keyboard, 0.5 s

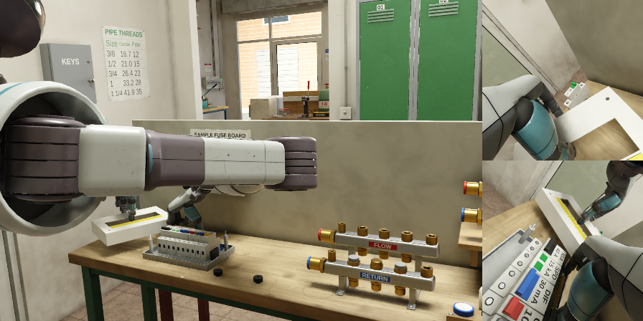R -202 497 1381, 8 98 16, -88 -1 47, 49, tips 22 11 153, 22 105 155, 9 54 93. L -422 452 1487, 0 100 1, 57 0 -82, 33, tips 22 -21 153, 22 -92 154, 9 -55 79. Base. Camera 1421, -1 19 98, 100 5 0

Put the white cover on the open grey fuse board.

R> z5 thumb 1 1 -1 L> a3 f2 s2 e19 x16
